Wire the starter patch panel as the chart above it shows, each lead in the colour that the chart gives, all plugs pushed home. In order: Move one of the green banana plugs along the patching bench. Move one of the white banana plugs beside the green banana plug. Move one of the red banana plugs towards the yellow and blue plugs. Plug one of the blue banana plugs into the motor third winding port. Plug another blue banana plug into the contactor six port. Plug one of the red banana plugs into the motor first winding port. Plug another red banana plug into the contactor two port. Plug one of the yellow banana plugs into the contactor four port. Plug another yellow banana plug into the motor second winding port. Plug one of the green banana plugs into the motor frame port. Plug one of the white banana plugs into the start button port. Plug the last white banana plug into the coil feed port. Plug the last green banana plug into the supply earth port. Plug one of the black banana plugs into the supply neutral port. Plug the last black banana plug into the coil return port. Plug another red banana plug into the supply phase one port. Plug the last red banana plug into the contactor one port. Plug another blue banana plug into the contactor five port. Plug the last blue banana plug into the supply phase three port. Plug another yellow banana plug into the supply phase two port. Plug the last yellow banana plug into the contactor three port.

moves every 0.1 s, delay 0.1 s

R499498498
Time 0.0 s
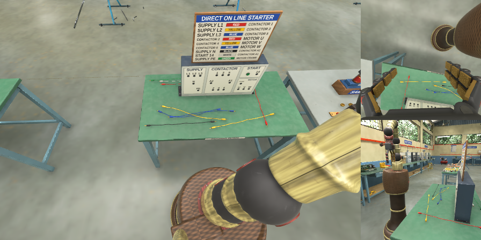C558 R650646318501600500404501472132e565535273 E483558

B500501499
B500505496
B500510492
B500515487
R497498498 B501520483
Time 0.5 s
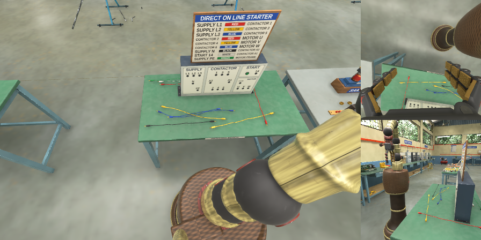C558 R649647318500600500404500472132e563535272 E483558

B501526479
B501531474
B502536470
B502540467
B502545463
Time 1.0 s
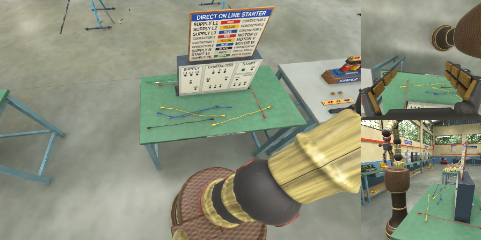C558 R650647318500600500404500472132e563535272 E483558

B503549459
B503553456
B503556453
B504560450
B504563447
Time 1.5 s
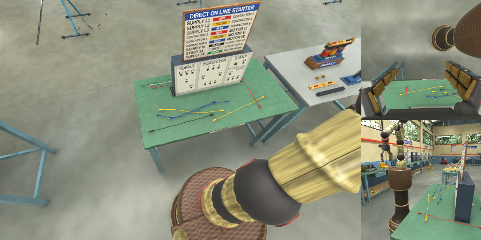C558 R650647318500600500404500472132e564535273 E483558

B504566445
B504568443
B505571441
B505573440
B506574439
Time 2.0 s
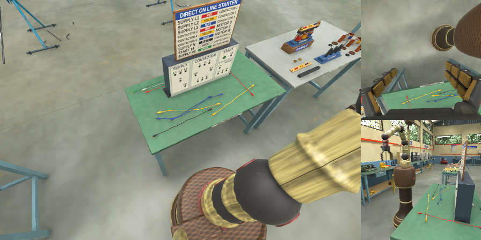C558 R650647318500600500404500472132e564535273 E483558

B506575438
B506576437
B505576436
B506576436
B506575437
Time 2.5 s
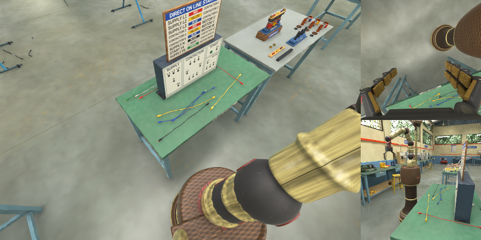C558 R650647318500600500404500472132e565535273 E483558

B506575438
B505574439
B505572440
B505570441
B505568443
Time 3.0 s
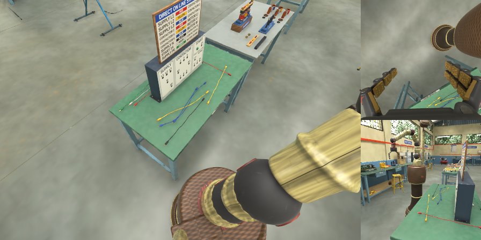C558 R651646318500600500404501472132e565535273 E483558

B504566445
B504563448
B504560450
B503556453
B503552456
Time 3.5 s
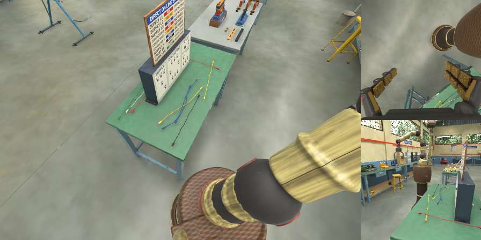C558 R651646318501600500404501472132e566535273 E483558

B503548460
B503544463
B502540467
B501535471
B501530475
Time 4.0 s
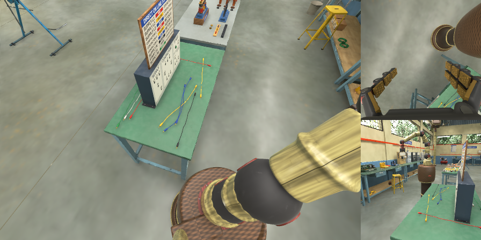C558 R651647318501600500404501472132e566535273 E483558

B501525479
B501520483
B500515488
B500510492
hold
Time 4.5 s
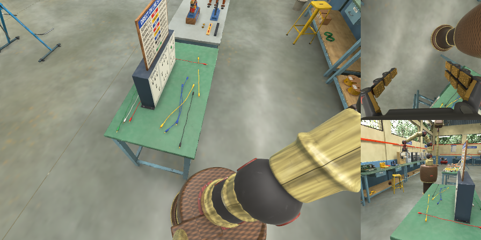C558 R651646318501600500404501472132e566535273 E483558

hold
hold
hold
hold
hold
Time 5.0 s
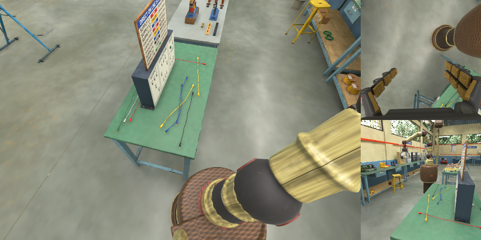C558 R650647318501600500404500472132e564535272 E483558

R498499498
R499503498e503505501
R500508499e503510501
R500513499e502515501
R500516499e502519501
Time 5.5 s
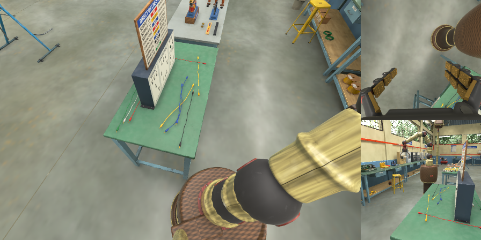C558 R651647318501600500404500472132e565535273 E483558

R499521498e502522501
R498525498e503524501
R499526498e503524501
R499523498e502523501
R500520498e502522501
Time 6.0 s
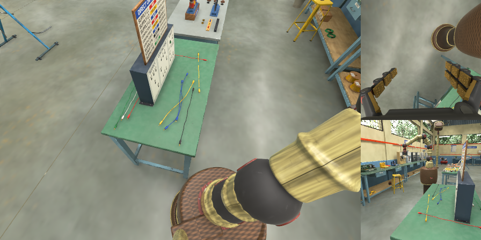C558 R650649318501600500404500472132e566536273 E483558

R499518499e501521501
R499519499e502522501
R499519499e501522501
R499520498e502522501
R499519498e502521501
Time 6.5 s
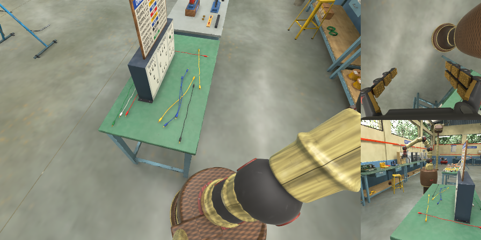C558 R650649318501600500404501472132e566536273 E483558

R499519498e502521501
R499519499e501521501
R499519499e501522501
R499520499e502522501
R499519498e502522501
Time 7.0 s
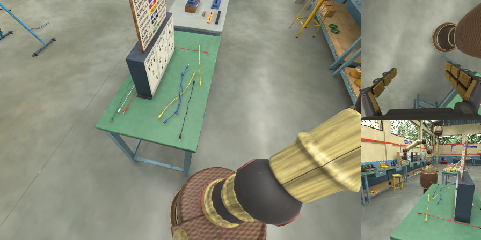C558 R650649318501600500404501472132e566536273 E483558

R499518498e501521501
R500519498e501521501
R500518499e502521501
R499519499e502521501
R499518499e501521501
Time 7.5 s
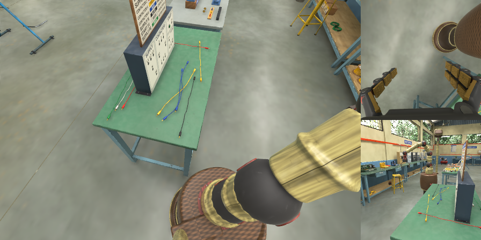C558 R651649318501600500404501472132e566536273 E483558

R499519498e501521501
R499518498e501521501
R499518498e501521501
R499519499e502521501
R500518499e502521501
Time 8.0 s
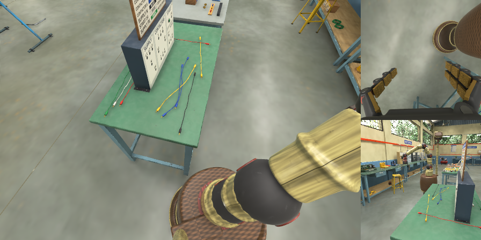C558 R650648318501600500404501472132e565536273 E483558

R500514499e500520500
R499508499e499516500
R499503499
hold
hold
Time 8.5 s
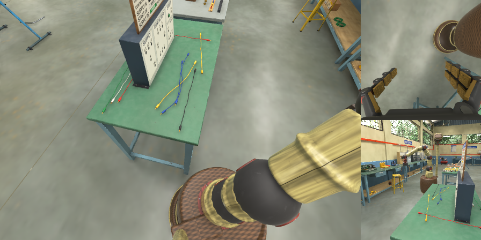C558 R651647318501600500404501472132e565536273 E483558

hold
R499499498
hold
R495499500500500500460
R484500503500501500460
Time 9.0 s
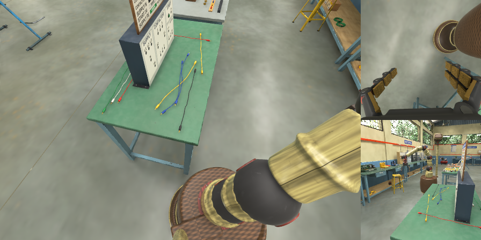C558 R650647318501600500404501472132e565536273 E483558

R470501507500502500460
R455502511500502501500
R444503514501502501460
R438505515501503502460
R436505516501503502460
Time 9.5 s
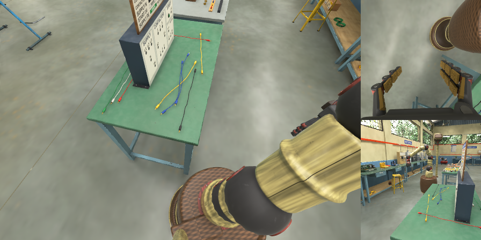C558 R628649325500600500403500476102e552533269 E483558

R436505517500503502460
R435505517500503502460
R435505516501503502460
R435505516501503503468
R435505516501503503500
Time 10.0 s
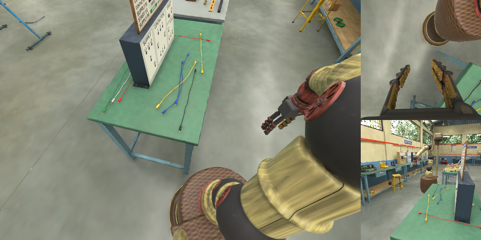C558 R596652334499600501402499481056e540532261 E483558

R436505517501503503500
R436504517501503502500
R436504517501504502500
R435505517501503503500
R436505517501503503500
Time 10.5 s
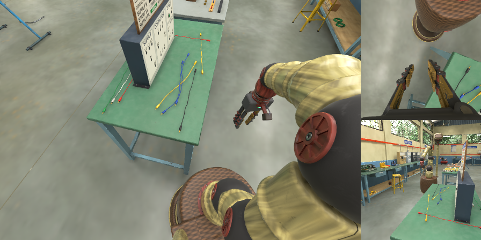C558 R563655343498600501401498487043e537532257 E483558

R436505518501503503500
R436505518501503503500
R436505518501503503500
R437504518501504503500
R436504518501504503500
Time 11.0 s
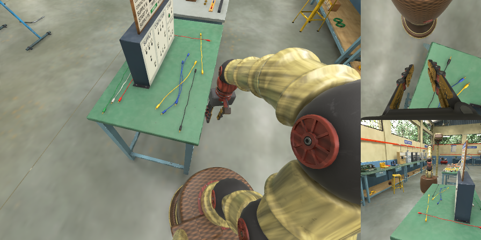C558 R531658352497600502400497493043e538532263 E483558

R436505517501503503500
R436505518501503503500
R436504518501503503500
R436504519501503503500
R437504518501503503500
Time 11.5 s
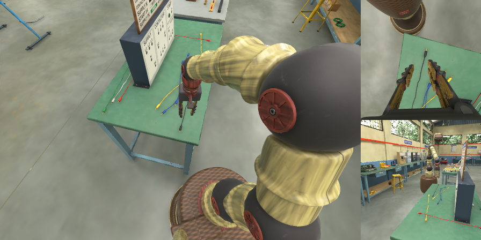C558 R498661361495600503400495498043e531534276 E483558

R437504518501503503500
R436504519501503503500
R436505519501503503500
R436505519501503503500
R437504518501503502500
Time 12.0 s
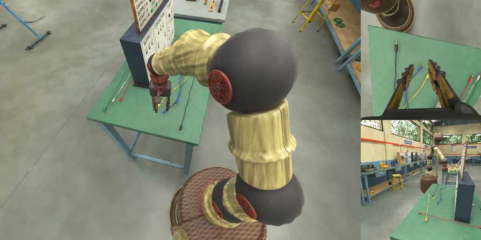C558 R466664370493600505400493504043e518539291 E483558

R437504519501503502500
R436504519502504502500
R436505519502504503500
R436504518501503503500
R436504519501503503500
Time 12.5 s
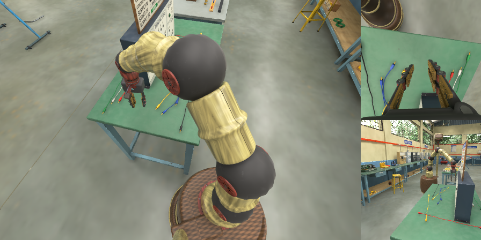C558 R434667380492599506401491510043e500549304 E483558

R436504519501503502500
R436505519501503502500
R436506519502503502500
R438508518502503502500
R440512518501503502500
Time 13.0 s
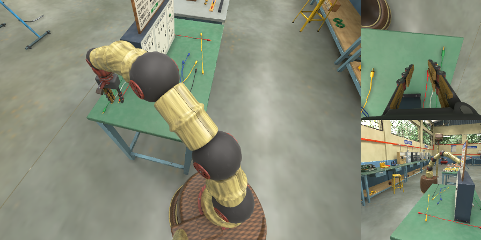C558 R402671389491599508402490515043e480566314 E483558

R447515516501502502500
R458516513
R471513509
R482509505
R490505503
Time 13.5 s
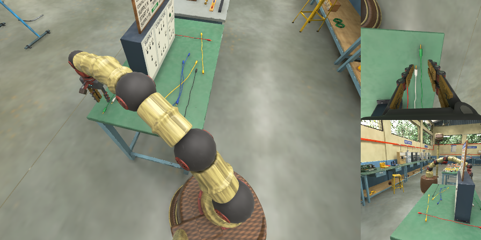C558 R382678394490599508402489517043e468584321 E483558

R494503502
R497501501
hold
hold
hold
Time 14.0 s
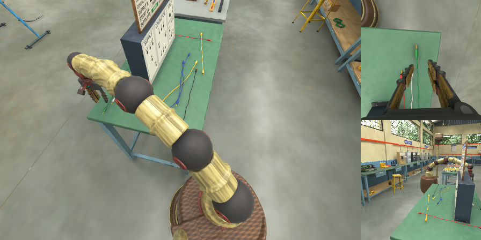C558 R380680395490599509402488517043e466587321 E483558

hold
hold
hold
R503497499
R503496498
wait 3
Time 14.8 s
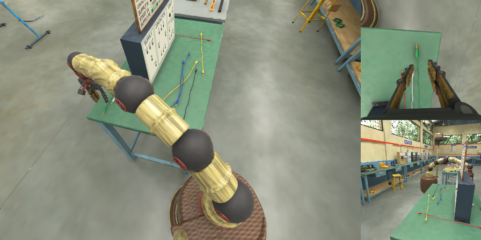C558 R380679395490599509402488517043e466586321 E483558

R502504493500501500479
R502511486
R502517480500501501500
R502519481500502501500
R503519486
R502517492
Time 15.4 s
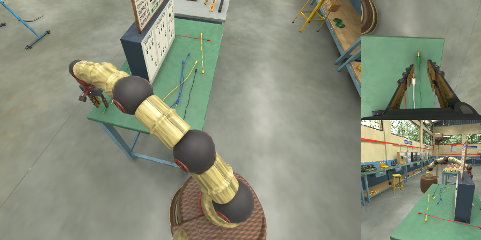C558 R380687388489599509403488519032e466584318 E483558

R502513497
R501509498
R502504499
hold
R502500499500500500485
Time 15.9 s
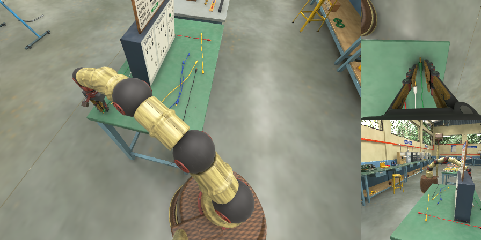C558 R380693387489599509403488519021e465586318 E483558

R501500499
hold
hold
hold
hold
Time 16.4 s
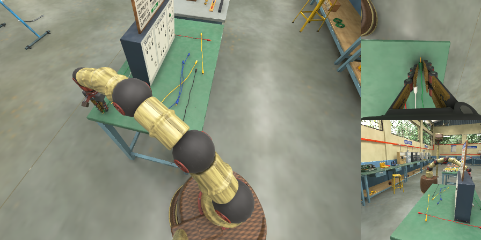C558 R380693387489599509403488519012e465586318 E483558

hold
hold
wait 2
R502487498500499500500
R503475495500497500500
R510465487500487501500
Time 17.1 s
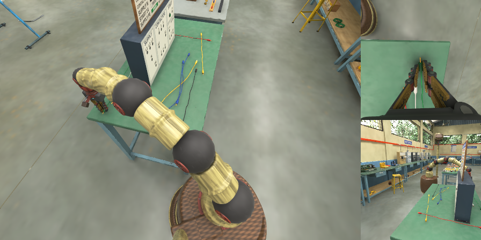C558 R381691387489599509402488518012e467583317 E483558

R521467477500476500500
R537477474500468500500
R549487476499464500500
R557496480499462500500
R560498482499462500500
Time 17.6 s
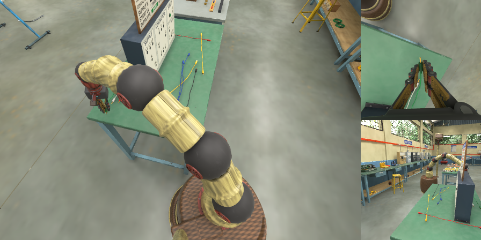C558 R396680377485599504405487471012e481565311 E483558

R561499482499462499500
R561498481499461499500
R561498482500461499500
R562498482500462499500
R562499482499462499500
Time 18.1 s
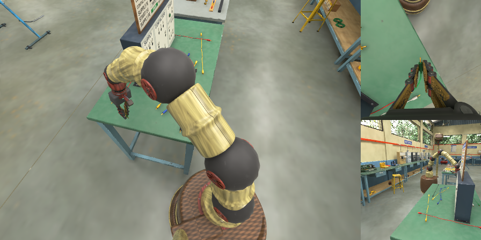C558 R425680368486599495444488418012e497553305 E483558

R562499483499461499500
R562500485500461499500
R562501487500461499500
R562503491500462499500
R561505496499462499500
